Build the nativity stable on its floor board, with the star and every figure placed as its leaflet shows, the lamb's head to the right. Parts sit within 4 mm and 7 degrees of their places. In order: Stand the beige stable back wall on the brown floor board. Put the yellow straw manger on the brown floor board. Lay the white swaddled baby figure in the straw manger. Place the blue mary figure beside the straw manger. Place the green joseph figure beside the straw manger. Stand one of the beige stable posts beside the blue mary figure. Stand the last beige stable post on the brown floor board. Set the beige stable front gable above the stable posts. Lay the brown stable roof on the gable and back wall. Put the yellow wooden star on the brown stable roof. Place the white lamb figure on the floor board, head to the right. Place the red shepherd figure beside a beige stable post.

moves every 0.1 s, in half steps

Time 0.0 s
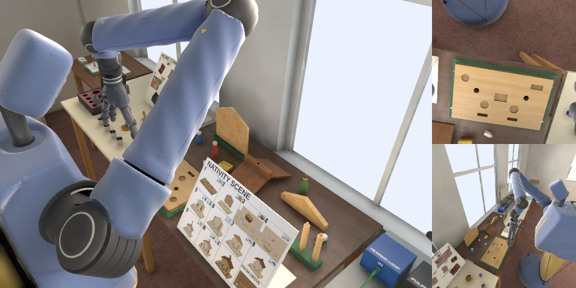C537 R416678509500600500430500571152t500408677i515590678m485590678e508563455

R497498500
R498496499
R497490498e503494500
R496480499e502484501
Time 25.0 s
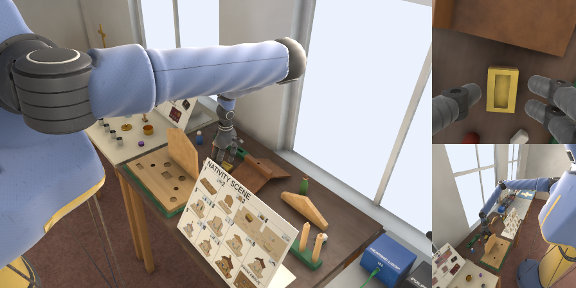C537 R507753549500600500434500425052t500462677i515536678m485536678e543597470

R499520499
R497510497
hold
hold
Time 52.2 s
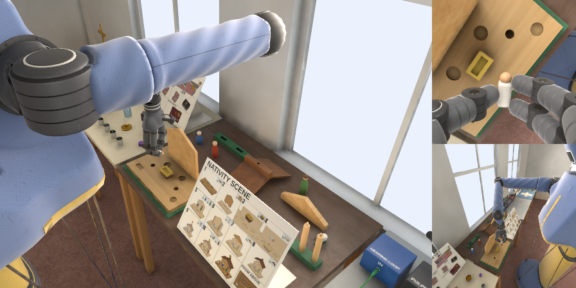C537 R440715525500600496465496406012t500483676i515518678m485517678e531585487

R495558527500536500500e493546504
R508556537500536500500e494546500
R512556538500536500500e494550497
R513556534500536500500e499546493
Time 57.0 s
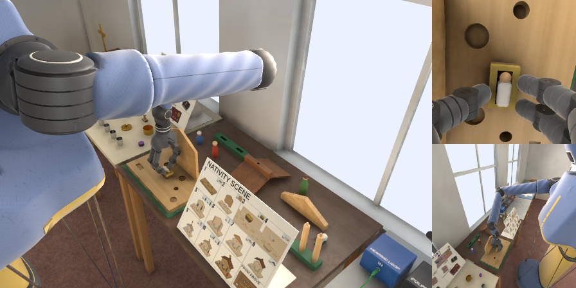C537 R444746537496600495424494435028t500474677i515524678m485524678e527611486

R491460503
R479442504
R464432506e492458521
R452430513
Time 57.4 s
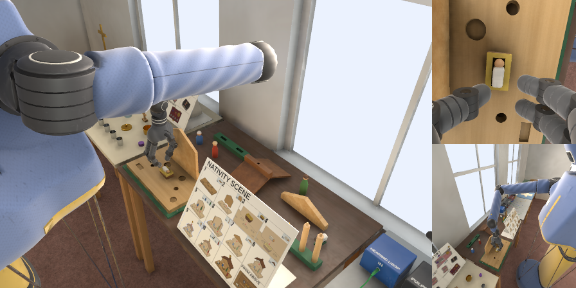C537 R440735537496600496424494435028t500474677i515524678m485524678e527604489

R447430523
R455426531
R471416545500502500500i500501500m500501500
R486412549500508500500e484440524
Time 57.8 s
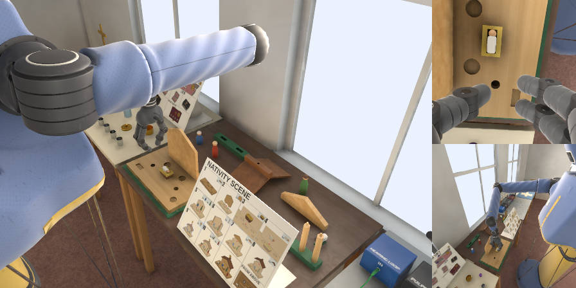C537 R432721543496600496424495435028t500474677i515524678m485524678e521595496

R501414554501514501500t500498500i500502500m500502500e487410521
R520426556503522500500e498414507
R537440559503528500500t500497500i500503500m500503500
R558458555503532500500
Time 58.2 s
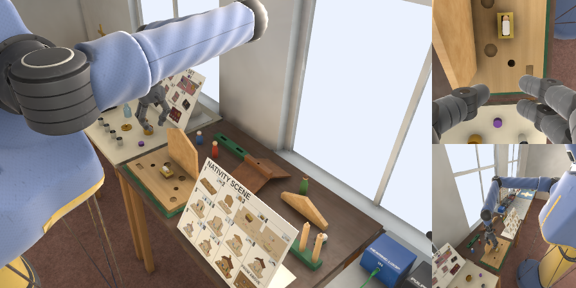C537 R435703557496600498415495448032t500472677i515526678m485526678e520579498

R575466556506536500500t500497500i500503500m500503500
R583484556506536500500
R582498557506536500500t500497500i500503500m500503500e523506478
R576516560504536499500e510516490
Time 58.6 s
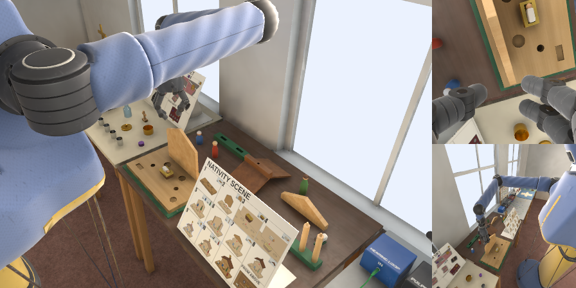C537 R451699568495600502405496469037t500469677i515529678m485529678e526578492

R569530564506536497500t500497500i500503500m500503500e501528499
R558546567506536497500e490540510
R548558565506536497500t500497500i500503500m500503500e480548519
R539568565507536496500
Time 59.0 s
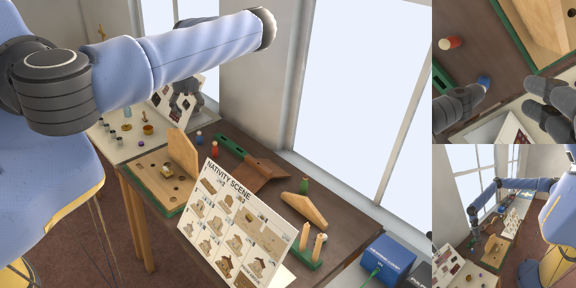C537 R467709584497600505400497500044t500466677i515532678m485532678e525585494

R535574560507536496500t500497500i500503500m500503500
R527576554506534494500
R523578544506532494500t500498500i500503500m500503500
R512572533504526496500m500502500
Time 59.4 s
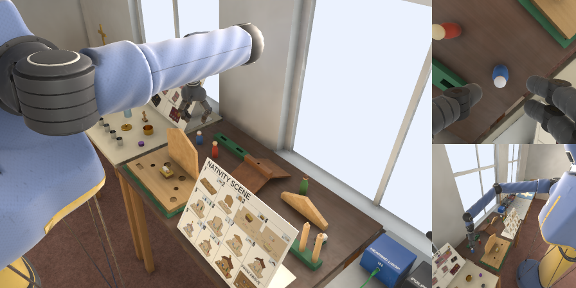C537 R474726596501600508403499526050t500463677i515535678m485535678e517598499

R507558521504522496500
R500542511
R497528503504504499500
R497512500
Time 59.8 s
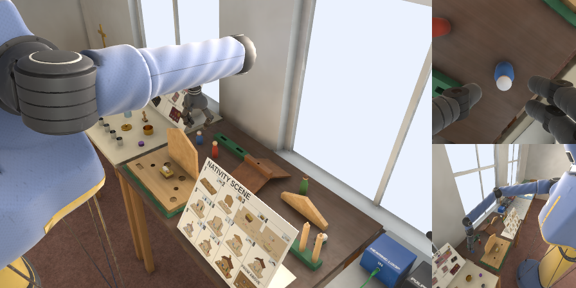C537 R476736600503599509407500536051t500463677i515536678m485536678e513606500

hold
hold
hold
hold
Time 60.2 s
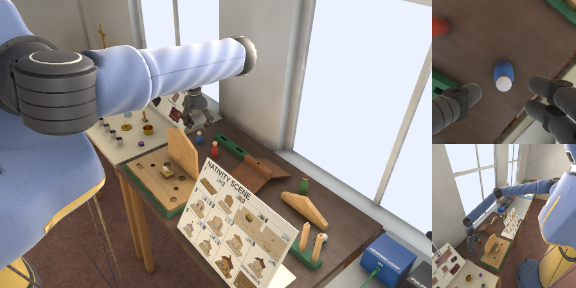C537 R476736600504599510407500536051t500463677i515536678m485536678e514606500

R499516501e484508512
R501534501499500499500
R500548503
R500554506
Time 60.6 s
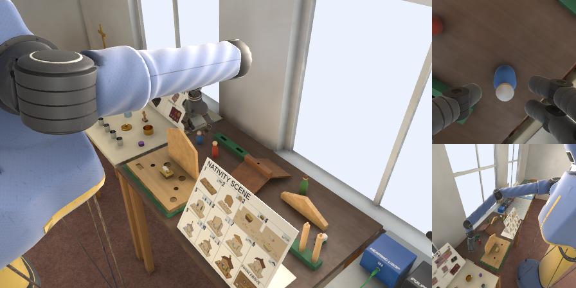C537 R476745600504599509407500536051t500463677i515536678m485536678e511610501

R501550504
R501540501
R499528501
R497518503
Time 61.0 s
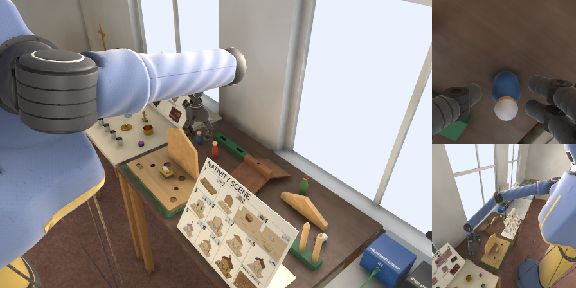C537 R477754601504599509407500536051t500463677i515536678m485536678e507616502

R497510500
hold
hold
R497496500t500505500i500496500m500496500
Rt500506500i500495500m500495500
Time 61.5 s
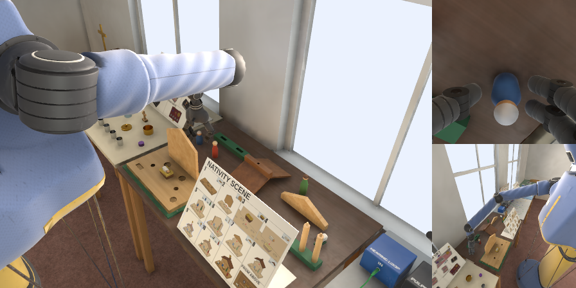C537 R477755601504599510407500536051t500463677i515536678m485536678e506617502

Rt500506500i500495500m500495500
Rt500506500i500495500m500495500
Rt500506500i500495500m500495500
Rt500506500i500495500m500495500
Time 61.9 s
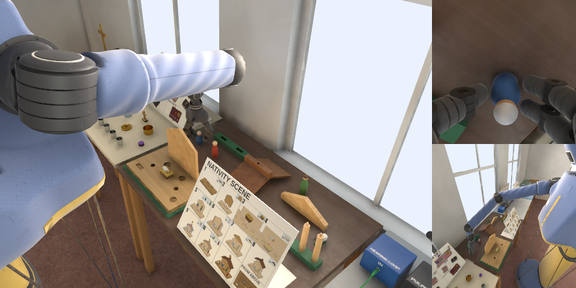C537 R476755601504599510407500536036t500471677i515530678m485530678e506617502

Rt500506500i500495500m500495500
Rt500506500i500495500m500495500
Rt500506500i500495500m500495500
Rt500501500i500495500m500499500
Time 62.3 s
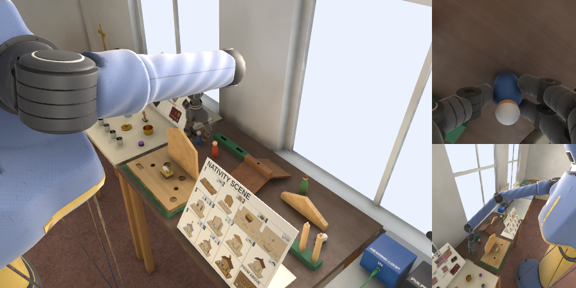C537 R476754601504599510407500536026t500477678i515525678m485525679e506617502

Rt500504498i500498499m500497499
Rt500510496i500494498m500493498
Rt500515494i500491496m500489496
Rt500515494m500489496
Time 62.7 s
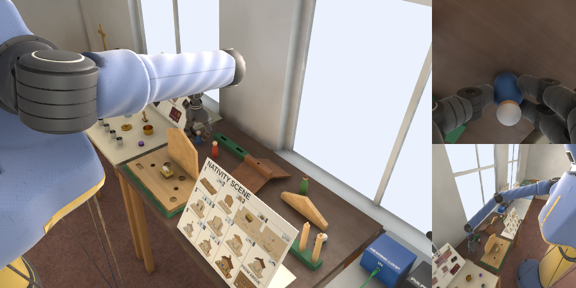C537 R476755601504599510407500536024t500478676i515524678m485525678e506617502

R497494500t500514495i500490497m500488496
R497484500
R497474500
R499472499
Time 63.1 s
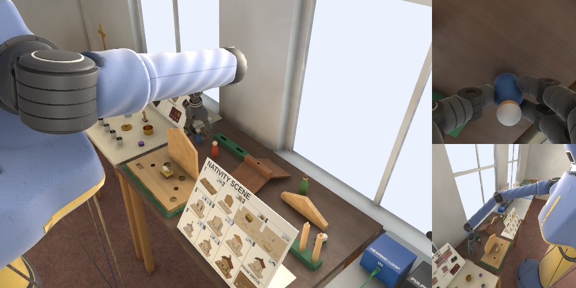C537 R476752601504599510407500536023t500479676i515524678m485525678e507615502

R497476497
hold
R497494500
hold
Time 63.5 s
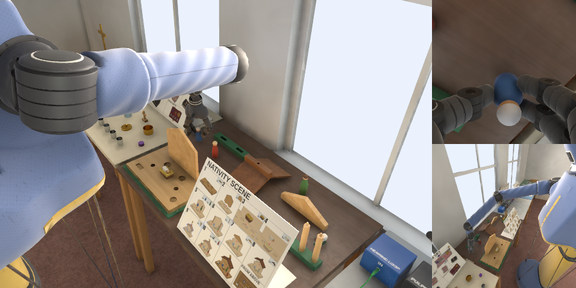C537 R476749601504599510407500536023t500479676i515524678m485525678e508614502

hold
R497480497
R492460494e508476500
R485436490e516462499
